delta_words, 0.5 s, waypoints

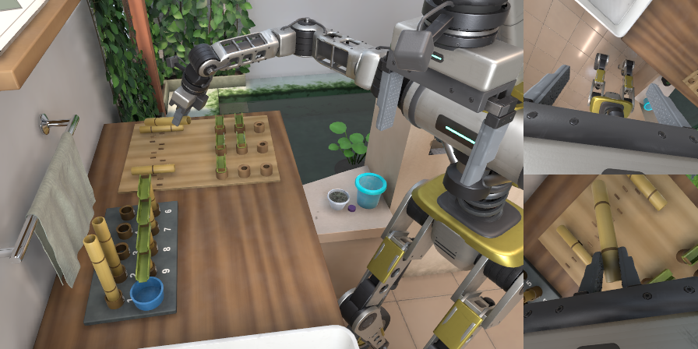R -234 605 977, -43 88 18, 41 1 91, 22. L 176 268 374, 0 100 0, -53 0 85, 110. Base. Camera 748, -1 64 77, 100 2 0

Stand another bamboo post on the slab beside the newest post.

R right 10 up 62 near 83 tipnear 13 cw 26 tipright 18 close 12 L right 0 B500500500
